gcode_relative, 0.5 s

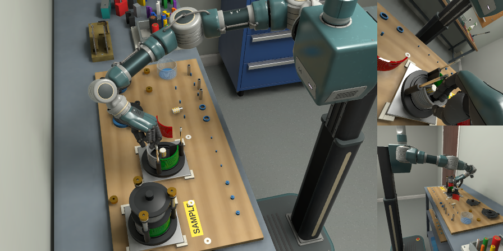R 566 -30 115, 0 26 -97, -96 26 7, 12, tips 15 34 124, 24 60 126, 6 60 125, -10 41 63, -22 40 57. Base. Camera 627 813 1088, -15 -67 -73, -97 22 0

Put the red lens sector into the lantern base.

G91 G1 X-14.4 Y-30.5 Z83.6 A-1.6 B-1.2 C9.4 S11.4
M100 (ring) 0.4 -1.2 1.8
